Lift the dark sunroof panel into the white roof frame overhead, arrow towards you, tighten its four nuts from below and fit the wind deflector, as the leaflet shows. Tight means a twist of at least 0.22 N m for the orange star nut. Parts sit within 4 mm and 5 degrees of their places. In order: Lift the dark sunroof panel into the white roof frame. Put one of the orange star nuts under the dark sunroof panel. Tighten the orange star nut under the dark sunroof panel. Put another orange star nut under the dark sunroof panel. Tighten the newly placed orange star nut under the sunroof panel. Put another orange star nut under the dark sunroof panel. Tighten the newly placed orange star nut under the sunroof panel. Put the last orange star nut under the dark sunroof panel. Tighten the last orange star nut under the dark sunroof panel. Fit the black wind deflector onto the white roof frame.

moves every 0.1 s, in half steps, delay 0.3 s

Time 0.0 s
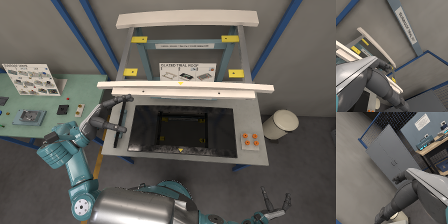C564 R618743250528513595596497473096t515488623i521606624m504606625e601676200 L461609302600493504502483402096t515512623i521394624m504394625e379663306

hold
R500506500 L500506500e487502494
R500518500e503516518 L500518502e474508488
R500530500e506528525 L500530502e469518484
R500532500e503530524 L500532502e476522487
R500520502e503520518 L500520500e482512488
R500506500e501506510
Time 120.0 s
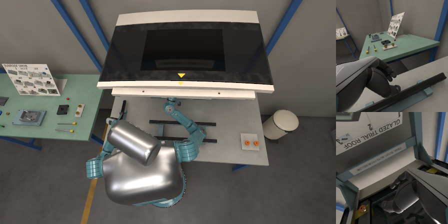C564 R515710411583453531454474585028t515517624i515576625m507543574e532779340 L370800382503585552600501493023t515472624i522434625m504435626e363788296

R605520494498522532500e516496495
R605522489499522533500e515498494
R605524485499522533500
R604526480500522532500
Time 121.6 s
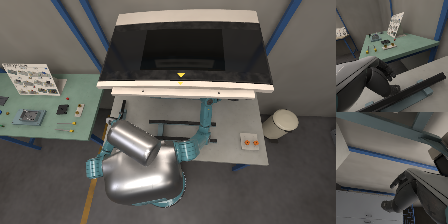C564 R598738387586545477541466585028t515517624i515576625m507543574e540779334 L370800382503585552600501493023t515472624i522434625m504435626e363788296

R560554439512518532500
R555558440512518532500
R551560437512516532500
R546564436515516533500
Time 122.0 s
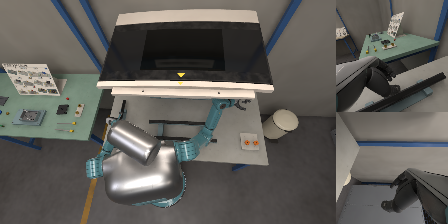C564 R612750374569566471559472576028t515517624i515576625m507543574e541779333 L370800382503585552600501493023t515472624i522434625m504435626e363788296

R541564436517514532500
R535568438517514532500
R529572439518514531500
R526578441518512531500
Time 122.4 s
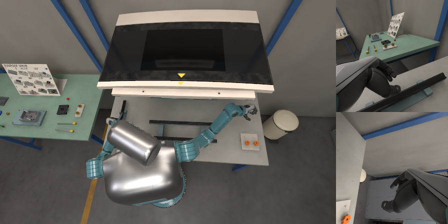C564 R621764360547584472573481565028t515517624i515576625m507543574e542780331 L370800382503585552600501493023t515472624i522434625m504435626e363788296

R522582443520510530500
R518588443522510529500
R511592447522510529500
R507592456520506526500
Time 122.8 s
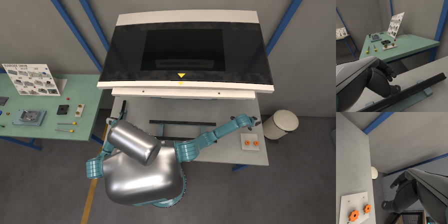C564 R626780348524595481582491557028t515517624i515576625m507543574e542780329 L370800382503585552600501493023t515472624i522434625m504435626e363788296

R505590465517504518500
R502578476512504512500
R501562486507502508500
R500542496
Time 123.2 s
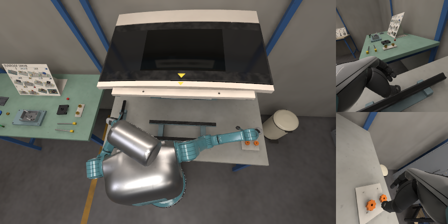C564 R628799338504600496586499551028t515517624i515576625m507543574e542782326 L370800382503585552600501493023t515472624i522434625m504435626e363788296

R499524498
R500510500
hold
hold
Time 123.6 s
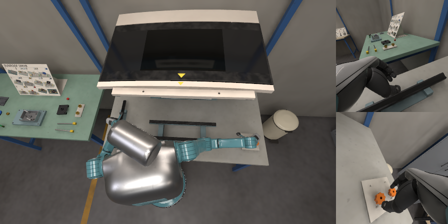C564 R628811336500600500587500550028t515517624i515576625m507543574e540784324 L371800382503585552600501493023t515472624i522434625m504435626e363788296

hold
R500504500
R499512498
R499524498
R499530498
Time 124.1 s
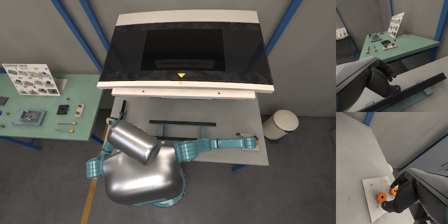C564 R628812336500600500587500550028t515517624i515576625m507543574e540784324 L370800382503585552600501493023t515472624i522434625m504435626e363788296

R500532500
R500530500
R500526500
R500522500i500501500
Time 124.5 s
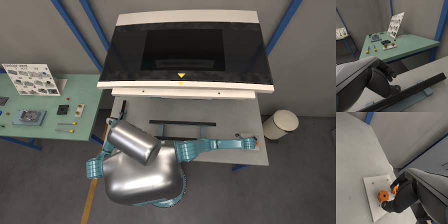C564 R627817336500600500587500550028t515517624i515576625m507543574e539785323 L371800382503585552600501493023t515472624i522434625m504435626e363788296

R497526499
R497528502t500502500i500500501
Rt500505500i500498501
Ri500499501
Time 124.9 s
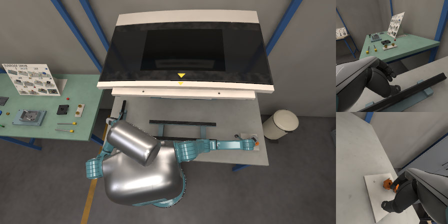C564 R628820335502600501587498550026t515517624i515573624m507543574e538786322 L370800382503585552600501493023t515472624i522434625m504435626e363788296

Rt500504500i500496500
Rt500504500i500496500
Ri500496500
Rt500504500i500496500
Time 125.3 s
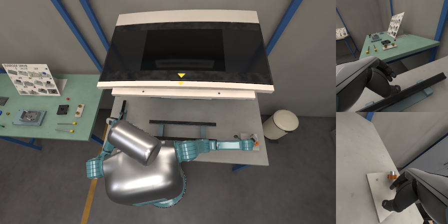C564 R628823336500600500587500550021t515521624i515571625m507543574e538786322 L371801382503585552600501493023t515472624i522434625m504435626e363788296

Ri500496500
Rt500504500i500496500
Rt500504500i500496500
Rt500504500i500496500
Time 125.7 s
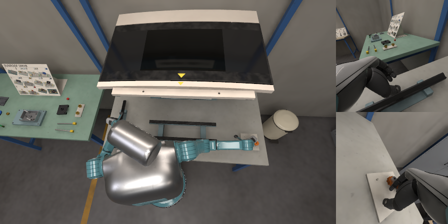C564 R628823336500600500587500550014t515525624i515566625m507543574e538786322 L371800382503585552600501493023t515472624i522434625m504435626e363788296

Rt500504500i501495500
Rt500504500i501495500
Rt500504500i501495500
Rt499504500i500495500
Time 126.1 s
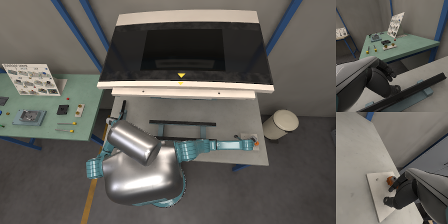C564 R628823336500600500587500550007t515530624i515561625m507543574e538786322 L371800382503585552600501493023t515472624i522434625m504435626e363788296

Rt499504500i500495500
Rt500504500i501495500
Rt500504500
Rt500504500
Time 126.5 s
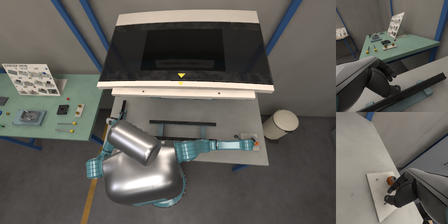C564 R628823336500600500587500550000t515535624i516555626m507543574e538786322 L370800382503585552600501493023t515472624i522434625m504435626e363788296

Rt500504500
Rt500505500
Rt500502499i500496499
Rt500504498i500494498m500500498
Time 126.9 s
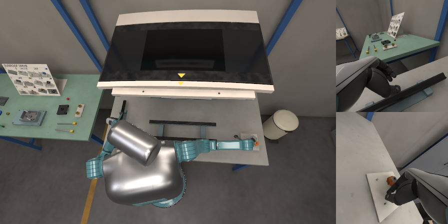C564 R628823336500600500587500550000t515539624i517552626m507543574e538786322 L370800382503585552600501493023t515472624i522434625m504435626e363788296

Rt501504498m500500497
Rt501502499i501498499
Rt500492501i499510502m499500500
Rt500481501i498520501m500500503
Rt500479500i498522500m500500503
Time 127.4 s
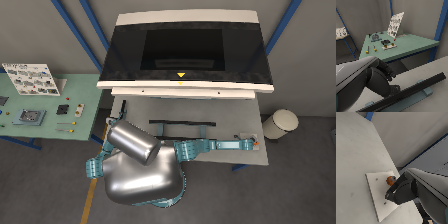C564 R628823336500600500587500550000t515540624i517551625m507544571e538786322 L370800382503585552600501493023t515472624i522434625m504435626e363788296

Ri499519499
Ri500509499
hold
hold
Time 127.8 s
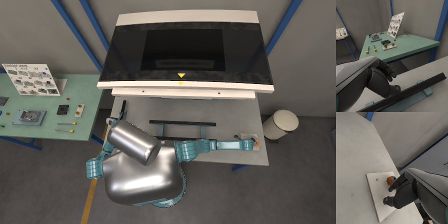C564 R628823336500600500587500550020t515522625i515571626m506544574e538786322 L370800382503585552600501493023t515472624i522434625m504435626e363788296

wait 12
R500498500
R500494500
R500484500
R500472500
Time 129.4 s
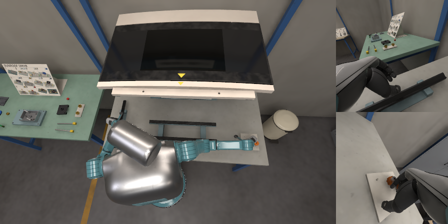C564 R628823336500600500587500550028t515517624i515576626m506544574e538786322 L370800382503585552600501493023t515472624i522434625m504435626e363788296

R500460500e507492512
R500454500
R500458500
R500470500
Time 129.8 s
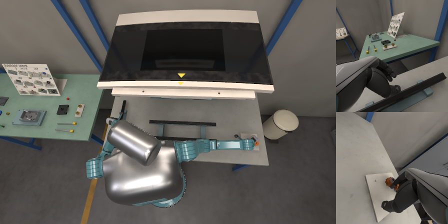C564 R628819336500600500587500550028t515517624i515576626m506544574e539785323 L370800382503585552600501493023t515472624i522434625m504435626e363788296

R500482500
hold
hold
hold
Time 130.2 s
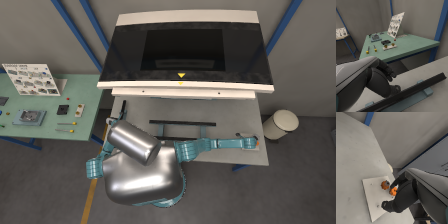C564 R627811336500600500587500550028t515517624i515576626m506544574e540784324 L370800382503585552600501493023t515472624i522434625m504435626e363788296

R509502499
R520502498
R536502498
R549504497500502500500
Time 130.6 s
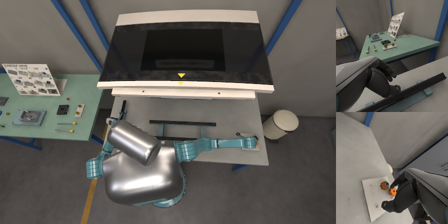C564 R628811336500600500587500550028t515517624i515576626m506544574e541784324 L370800382503585552600501493023t515472624i522434625m504435626e363788296

R556506497
R555504498
R541502499
R527502498499502498500
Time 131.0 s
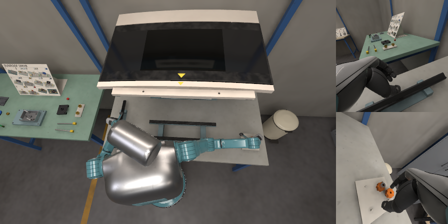C564 R636811335500600500587500549028t515517624i515576626m506544574e549780322 L370800382503585552600501493023t515472624i522434625m504435626e363788296

hold
R504500500
hold
hold
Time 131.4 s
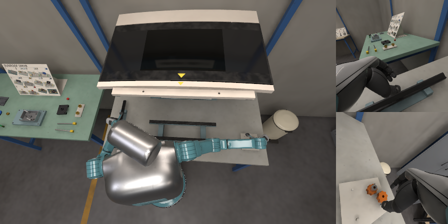C564 R644812335500600500587500549028t515517624i515576626m506544574e554776321 L370800382503585552600501493023t515472624i522434625m504435626e363788296

hold
R498506501
R498512501
R500524500
R500530500
R498532501
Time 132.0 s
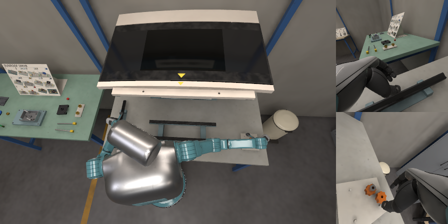C564 R644813335500600500587500549028t515517624i515576626m506544574e554777321 L370800382503585552600501493023t515472624i522434625m504435626e363788296

R498528501
R499526498
R501522497
R500516500
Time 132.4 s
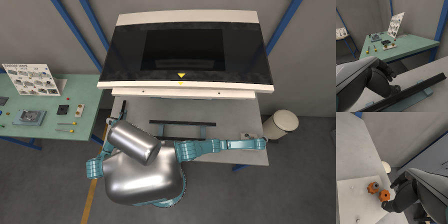C564 R644819335500600499587500549028t515517624i515576626m506544574e553778320 L371800382503585552600501493023t515472624i522434625m504435626e363788296

R501510502
hold
hold
hold
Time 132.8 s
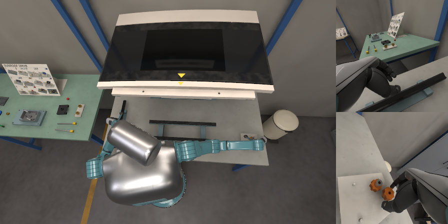C564 R644823335500600500587500549028t515517624i515576626m506544574e553778319 L371800382503585552600501493023t515472624i522434625m504435626e363788296

R500500500t500506500i500495500
hold
Ri500495500
Rt500504500i500495500
Rt500503500i500494500
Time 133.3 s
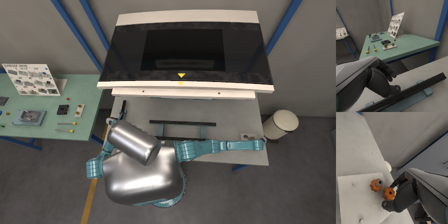C564 R644823335500600500587500549022t515521624i515573626m506544574e553778319 L370800382503585552600501493023t515472624i522434625m504435626e363788296

Rt500500501i500499500
Rt500503500i500496499
Rt501507498i501492498m500500497
Rt501509498i501491498
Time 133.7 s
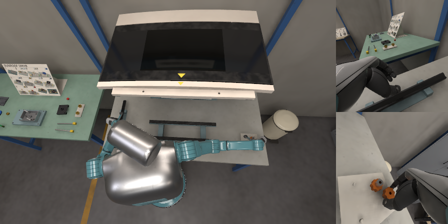C564 R644823335500600500587500549018t515523625i515570626m506544574e553778319 L370800382503585552600501493023t515472624i522434625m504435626e363788296

Rt501510498i501490498m500500497
Rm500500497
Rm500500497
Rm500500497
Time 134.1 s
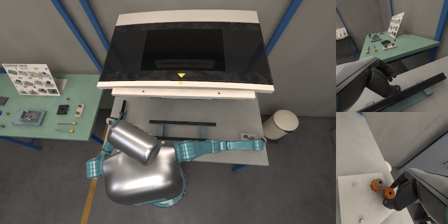C564 R644823335500600500587500549017t515524624i515568625m506544571e553778319 L370800382503585552600501493023t515472624i522434625m504435626e363788296

hold
Rm500500497
R500498500
R500492500m500500497
R500484500
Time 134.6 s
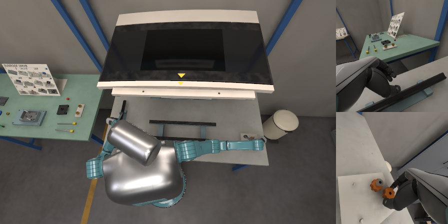C564 R644823335500600500587500549017t515524624i515568625m507544567e553778319 L370800382503585552600501493023t515472624i522434625m504435626e363788296

R499464503501500497500e496496514
R498446508498502492500m500501498
R493426516492504486500
R489414525486504480500
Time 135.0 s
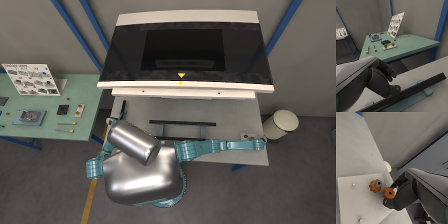C564 R644819335501600500587499549017t515524624i515568625m507544564e552778320 L371800382503585552600501493023t515472624i522434625m504435626e363788296

R481408539481502476500
R474408550476498475500
R467414559473494474500
R462422562472490477500
